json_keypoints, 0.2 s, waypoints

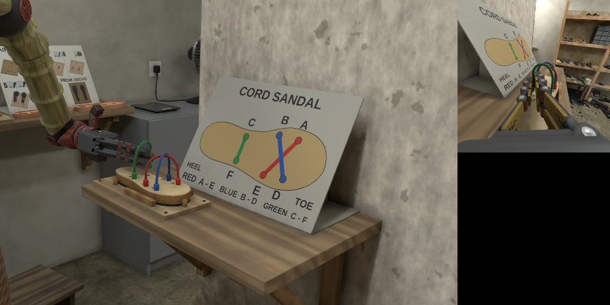R 624 211 82, 28 -96 -8, -95 -29 15, 4. Camera -31 -711 407, 69 67 -26, 71 -71 4
{"arm": {"points": [590.7, 326.1, 92.2, 635.8, 214.8, 80.6, 612.6, 207.7, 84.2]}}

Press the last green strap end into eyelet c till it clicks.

{"arm": {"points": [590.7, 326.1, 92.0, 633.5, 214.1, 80.6, 614.6, 208.3, 83.6]}}
